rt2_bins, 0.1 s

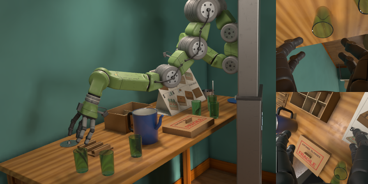R 338 -127 234, 35 43 -83, 19 -90 -39, 126, tips 18 -74 147, 18 74 147, -18 74 147, -18 -74 147. L 512 620 148, 31 36 -88, -76 65 0, 80, tips 18 48 147, 18 -48 146, -18 -48 147, -18 48 147. Base. Camera -213 1800 640, 35 -91 -23, -94 -34 -7

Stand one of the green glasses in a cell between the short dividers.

0 128 128 128 128 128 128 0 128 128 128 128 128 128 128 128 128 128 128 128 129 130 119 128 128 128 113 128 128 128 128 128 128 128 128 128 128 128 128 128 128 128
